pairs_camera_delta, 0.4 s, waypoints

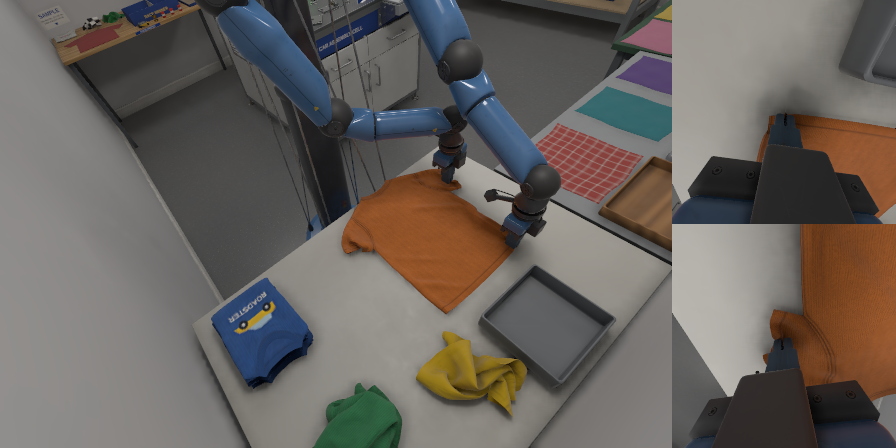R 357 -148 1044, 19 59 79, -77 59 -25, 2. L 472 46 869, 16 60 78, -77 57 -28, 3. Base. Camera 796, -16 -61 -78

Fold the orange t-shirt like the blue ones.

R: position x=-10 y=-6 z=-18 rotation rx=+3.9 ry=+3.1 rz=-3.2 grip=-2 | L: position x=-4 y=-2 z=-6 rotation rx=-0.3 ry=+0.1 rz=+0.0 grip=+2 | base forward=+0 left=+0 turn_left=+0.0
